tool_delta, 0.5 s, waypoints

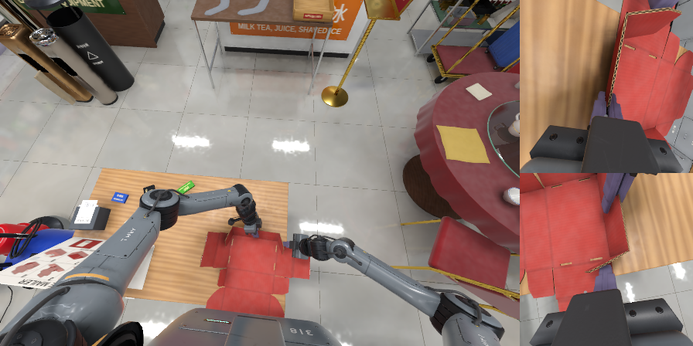R 124 896 -10, -49 87 6, 13 0 99, 0. L -19 932 38, 20 87 -46, -12 -44 -89, 7. Base. Head 6 69. Camera 1769, 0 93 36, 100 0 0

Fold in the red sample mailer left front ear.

R554499539500500500501 L499499500500500499493 B500500500
